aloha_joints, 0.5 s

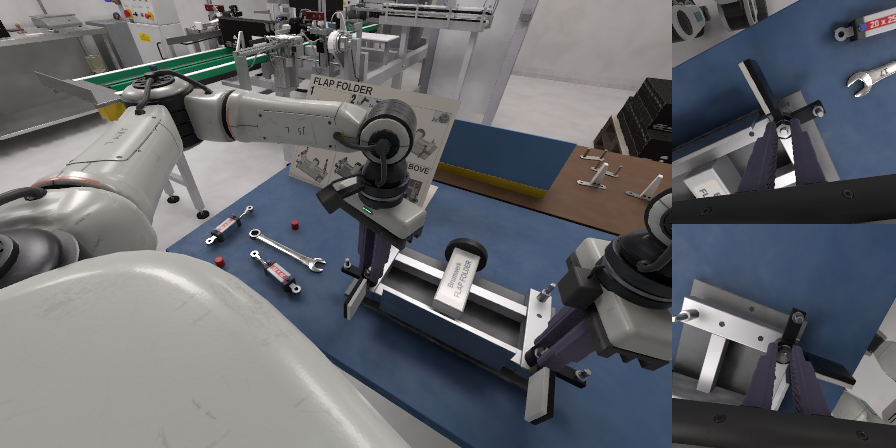R joints 83 14 -79 87 -98 99 134, 462 -21 83, 1 0 -100, -88 -47 -1, 17. L joints 91 60 -90 120 -89 91 -122, 389 251 83, 1 0 -100, 3 100 0, 17. Torso joints 357. Base. Camera 123 60 483, 51 54 -67, 73 -68 0
[1.594, 1.053, -1.567, 2.093, -1.554, 1.582, -2.134, 0.13, 1.441, 0.240, -1.374, 1.525, -1.713, 1.729, 2.343, 0.14, 0.357, 0.000, 0.000, 0.000]

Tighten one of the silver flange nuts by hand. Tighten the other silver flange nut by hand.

[1.595, 1.056, -1.562, 2.097, -1.544, 1.587, -2.166, 0.00, 1.442, 0.242, -1.370, 1.529, -1.702, 1.735, 2.377, 0.00, 0.356, 0.000, 0.000, 0.000]
